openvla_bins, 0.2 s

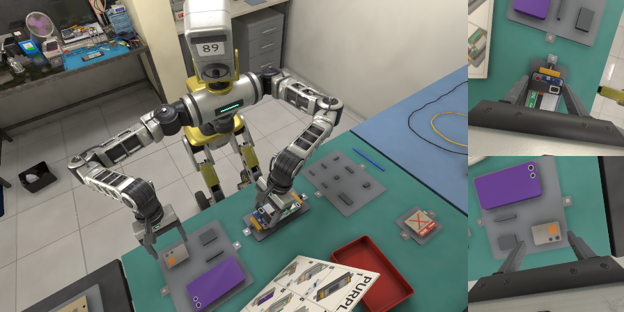R -187 262 703, 23 81 53, -85 44 -29, 82. L 95 180 750, -22 77 60, -56 -60 57, 68. Base. Camera 763, -7 -64 -76

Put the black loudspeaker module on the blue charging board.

128 128 128 128 128 128 189 120 134 132 130 133 137 149 128 128 128
